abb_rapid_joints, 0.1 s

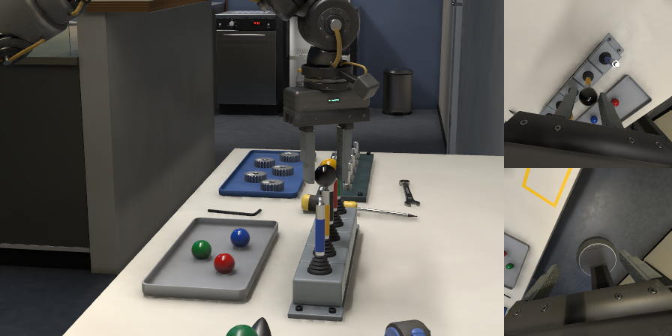R joints 129 -2 -105 94 -71 38 -172, 457 19 272, 0 0 -100, 0 -100 0, 110. L joints -55 143 20 67 -55 43 100, 583 541 167, 0 0 -100, -27 -96 0, 40. Torso joints 667. Camera 1467 -195 456, -80 55 -24, 57 82 -1
T_ROB_R: MoveAbsJ [129.0,-2.4,-104.5,93.7,-70.8,37.9,-172.4], vmax, fine, tool0;
T_ROB_R: g_MoveTo 110.0;
T_ROB_L: MoveAbsJ [-54.5,143.3,19.7,67.2,-55.3,43.0,100.5], vmax, fine, tool0;
T_ROB_L: g_MoveTo 39.8;
Set_torso [666.6];

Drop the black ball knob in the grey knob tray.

T_ROB_L: MoveAbsJ [-52.8,145.4,12.8,69.4,-46.9,45.5,75.4], vmax, fine, tool0;
